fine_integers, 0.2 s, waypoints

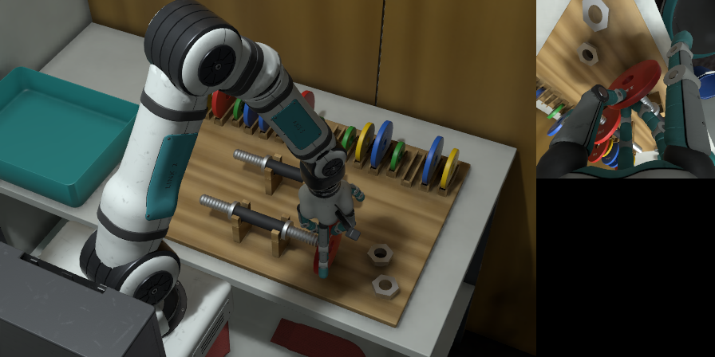R 456 -152 138, 18 0 -98, 0 100 0, 8, tips 0 -12 146, 95 -31 143, 7 10 146, -6 10 146, -89 -29 145. Base. Camera -482 -537 1354, 60 33 -73, 45 -89 -3
45593,-15195,13758,47,29637,12,752,0,-1173,14557,9493,-3104,14317,651,993,14563,-628,984,14611,-8890,-2879,14546,0,0,0

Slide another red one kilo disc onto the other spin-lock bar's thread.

45502,-14221,13973,51,29635,10,1103,0,1384,12588,9955,-3262,13951,-618,-1081,12866,374,-1414,12811,-8862,-2858,14561,8,-24,-1
